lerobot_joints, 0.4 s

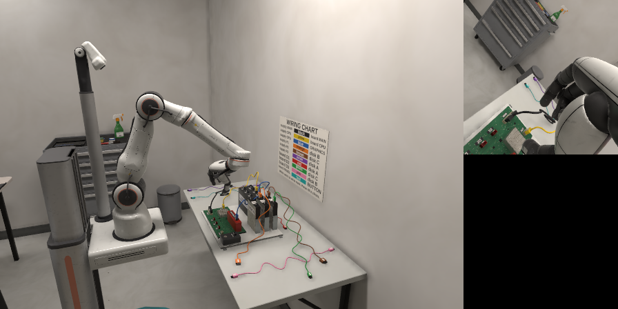R joints 8 12 117 -100 -93 64, 475 130 237, 10 31 -95, -30 92 27, 41, tips 22 23 171, 22 110 172, 9 62 105, -14 57 94, -30 56 85. Torso joints 535. Base. Camera 84 -1135 814, 33 90 -29, 94 -34 -1
{"j1.pos": 8.5, "j2.pos": 12.0, "j3.pos": 117.4, "j4.pos": -99.7, "j5.pos": -93.2, "j6.pos": 64.1, "grip.pos": 30, "thumb_x.pos": 21.8, "thumb_y.pos": 23.4, "thumb_z.pos": 170.9, "index_x.pos": 21.6, "index_y.pos": 109.5, "index_z.pos": 171.9, "middle_x.pos": 9.2, "middle_y.pos": 61.7, "middle_z.pos": 105.1, "ring_x.pos": -14.0, "ring_y.pos": 56.9, "ring_z.pos": 93.9, "little_x.pos": -30.2, "little_y.pos": 55.8, "little_z.pos": 84.5, "t1.pos": 535.0, "forward.pos": 0.0, "left.pos": 0.0, "turn_left.pos": 0.0}

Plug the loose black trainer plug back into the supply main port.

{"j1.pos": 8.7, "j2.pos": 12.0, "j3.pos": 117.4, "j4.pos": -99.8, "j5.pos": -93.4, "j6.pos": 64.1, "grip.pos": 30, "thumb_x.pos": 21.8, "thumb_y.pos": 23.5, "thumb_z.pos": 171.0, "index_x.pos": 21.7, "index_y.pos": 109.6, "index_z.pos": 171.6, "middle_x.pos": 9.2, "middle_y.pos": 61.7, "middle_z.pos": 105.0, "ring_x.pos": -14.0, "ring_y.pos": 57.3, "ring_z.pos": 93.5, "little_x.pos": -29.8, "little_y.pos": 55.8, "little_z.pos": 84.6, "t1.pos": 535.0, "forward.pos": 4.2, "left.pos": 60.9, "turn_left.pos": 0.0}
